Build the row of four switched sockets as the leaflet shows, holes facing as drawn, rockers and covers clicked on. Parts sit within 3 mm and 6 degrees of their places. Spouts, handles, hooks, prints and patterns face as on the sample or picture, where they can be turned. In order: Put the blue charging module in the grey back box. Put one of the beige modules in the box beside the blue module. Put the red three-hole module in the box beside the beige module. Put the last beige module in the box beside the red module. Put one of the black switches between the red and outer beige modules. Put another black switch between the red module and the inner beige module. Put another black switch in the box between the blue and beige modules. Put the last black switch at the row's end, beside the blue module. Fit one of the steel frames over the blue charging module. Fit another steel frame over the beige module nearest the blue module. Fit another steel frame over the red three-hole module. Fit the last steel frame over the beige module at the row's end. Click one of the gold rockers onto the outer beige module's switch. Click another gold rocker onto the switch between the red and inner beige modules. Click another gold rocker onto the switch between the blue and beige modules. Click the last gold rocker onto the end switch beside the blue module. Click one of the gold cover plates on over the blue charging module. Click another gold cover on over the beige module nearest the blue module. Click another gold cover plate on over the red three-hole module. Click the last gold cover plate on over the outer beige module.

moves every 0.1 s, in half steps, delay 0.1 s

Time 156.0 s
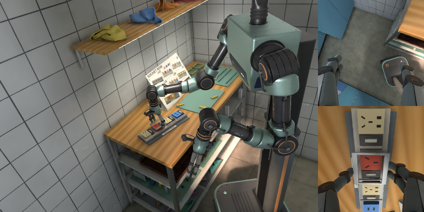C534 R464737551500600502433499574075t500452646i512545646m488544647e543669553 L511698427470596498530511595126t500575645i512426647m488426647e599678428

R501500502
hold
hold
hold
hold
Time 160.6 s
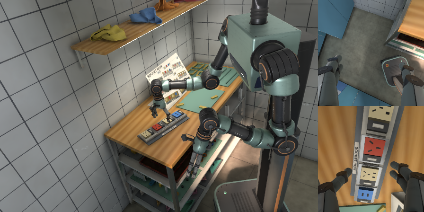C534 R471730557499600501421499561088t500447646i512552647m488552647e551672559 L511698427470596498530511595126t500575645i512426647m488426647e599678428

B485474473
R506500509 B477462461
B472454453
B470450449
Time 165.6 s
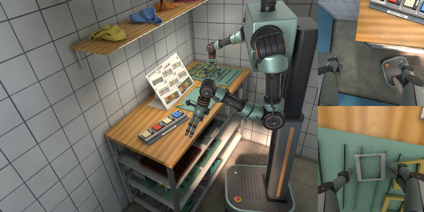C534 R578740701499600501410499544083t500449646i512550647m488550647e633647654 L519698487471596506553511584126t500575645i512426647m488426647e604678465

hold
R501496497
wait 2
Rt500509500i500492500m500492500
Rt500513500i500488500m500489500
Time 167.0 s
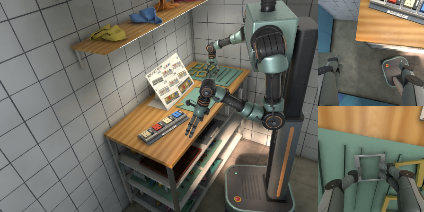C534 R578740701499600501410499544031t500474646i512522647m488522647e633647654 L519698487471596506553511584126t500575645i512426647m488426647e604678465

Rt500503500i500497500m500496500
Rt500508497i500494498m500493498
R504500500t500520491i500484494m500484494
R510508504499500498500t500503499i500497499m500497499
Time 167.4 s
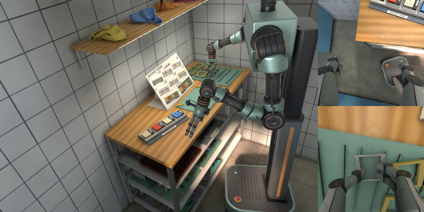C534 R578740701499600501410499544013t500484644i512515646m488514646e633647654 L519698487471596506553511584126t500575645i512426647m488426647e604678465

R511516506t500494503i500504502m500505502
R506518504
R504512499
R508504493
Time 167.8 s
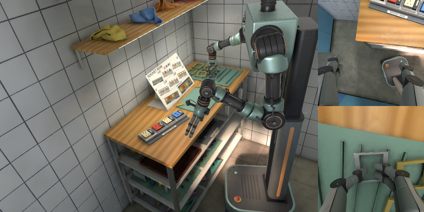C534 R579744702500600500410500544014t500484645i512515646m488515646e631649653 L519698487471596506553511584126t500575645i512426647m488426647e604678465

R514498492
R514496492
R509492494
R501484497
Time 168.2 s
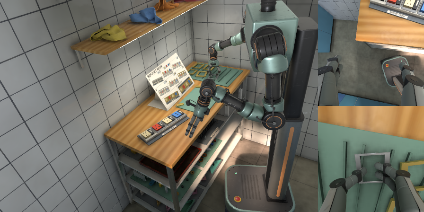C534 R582744701500600500410500544016t500482645i512516646m488516647e633648653 L519698487471595506553511584126t500575645i512426647m488426647e604678465

R497478499
R496478501
R496482500
hold
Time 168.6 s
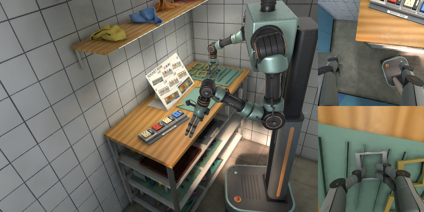C534 R581741702500600500410500544016t500482645i512516646m488516647e634646654 L519698487471596506553511584126t500575645i512426647m488426647e604678465

hold
hold
Rt500492500i500509500m500509500
Rt500483500i500517500m500517500
Rt500476500i500525500m500524500
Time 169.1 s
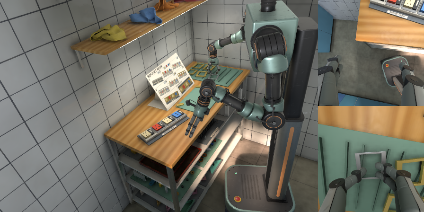C534 R580740702500600500410500544023t500479645i512519647m488520647e634645655 L519698487471596506553511584126t500575645i512426647m488426647e604678465

Rt500473500i500528500m500528500
Rt500478500i500523500m500523500
hold
hold
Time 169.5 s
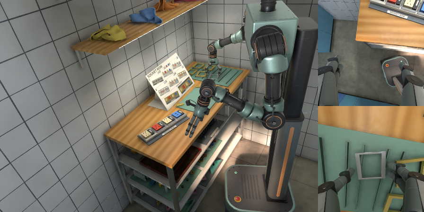C534 R580740702500600500410500544081t500450646i512548647m488549647e634646655 L519698487471596506553511584126t500575645i512426647m488426647e604678465

hold
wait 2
R503498501500504500500
R504500505500512500500
R505508507501518502500
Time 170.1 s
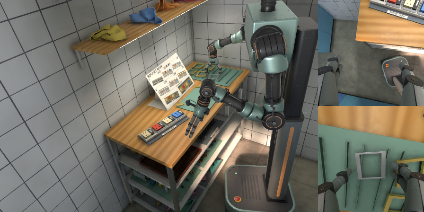C534 R581740702500600500411500545089t500447646i512552647m488552647e634646655 L519698487471596506553511584126t500575645i512426647m488426647e604678465

R504518505501520502500
R503522503500516500500
R501522502
R502516499
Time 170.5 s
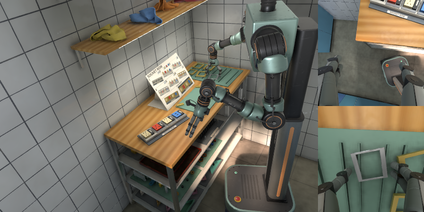C534 R581744703499600500417499556089t500447646i512552647m488552647e631648653 L519698487471596506553511584126t500575645i512426647m488426647e604678465

R501506497
hold
hold
hold
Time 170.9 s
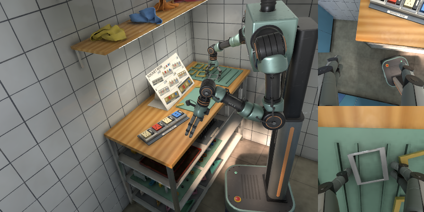C534 R581746704499600500418500557089t500447646i512552647m488552647e629650652 L519698487471596506553511584126t500575645i512426647m488426647e604678465

R501498497t500510500i500492500m500493500
Rt500512500i500488500m500489500
Rm500489500
Rt500499500i500501500m500499500
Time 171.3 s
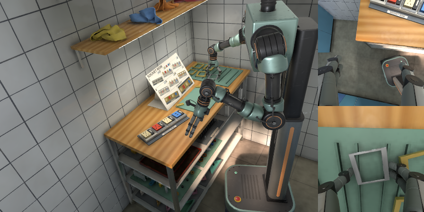C534 R581746704499600500418499557077t500453646i512546647m488549647e629650652 L519698487471596506553511584126t500575645i512426647m488426647e604678465

Rt500504500i500498500m500495500
Rt500510499i500494500m500491500
Rt500512499i500492500
Rt500513499i500489500m500487500
R501490497t500513499i500488499m500486499
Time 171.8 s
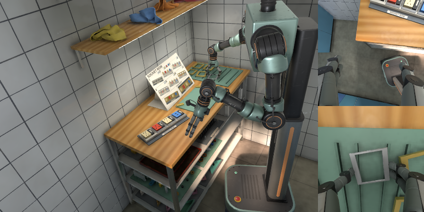C534 R581746704499600500418499557076t500454645i512546647m488549647e629650652 L519698487471596506553511584126t500575645i512426647m488426647e604678465

R503480497
R501464493501504502500
R499446486501512502500t500514499i500490500
R489438468500520500500
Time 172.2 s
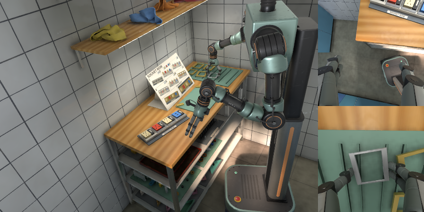C534 R581741703499600500419499559075t500454646i512545647m488547647e632647654 L519698487471596506553511584126t500575645i512426647m488426647e604678465

R482444445500530500500
R477458427500536500500
R477474425500536500500
R481486441500528500500
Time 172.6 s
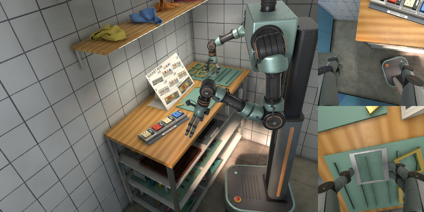C534 R577731691499600501434499575075t500454646i512545647m488547646e640637658 L519698487471596506553511584126t500575645i512426647m488426647e604678465

R487492458498516501500
R494498474
hold
hold
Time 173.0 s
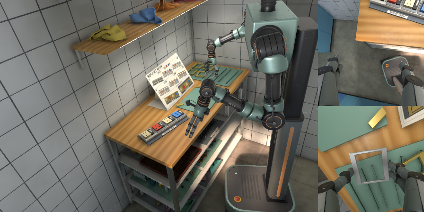C534 R574731683499600501442499581075t500454646i512545647m488547646e642637658 L519698487471596506553511584126t500575645i512426647m488426647e604678465

hold
R501496497
B501502501
B505509503
B511519507
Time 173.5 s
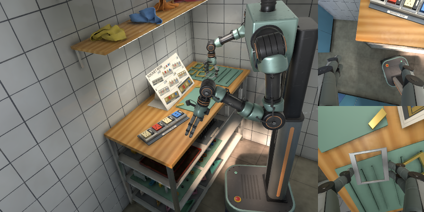C534 R574731683499600500441499581075t500454646i512545647m488547646e641637658 L519698487471595506553511584126t500575645i512426647m488426647e604678465

B516530510
B521539514
B525546516
B529553519
